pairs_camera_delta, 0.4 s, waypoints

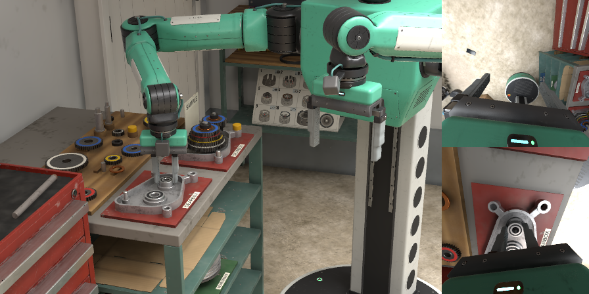R -136 76 1827, 2 91 41, 100 -1 -4, 34. L 219 -2 1306, 3 91 40, -81 -21 54, 110. Base. Camera 836, -3 -92 -40

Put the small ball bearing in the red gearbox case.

R: position x=+0 y=+6 z=+3 grip=-33 | L: position x=+0 y=+0 z=+0 rotation rx=+0.0 ry=+0.0 rz=+0.0 | base forward=+0 left=+0 turn_left=+0.0
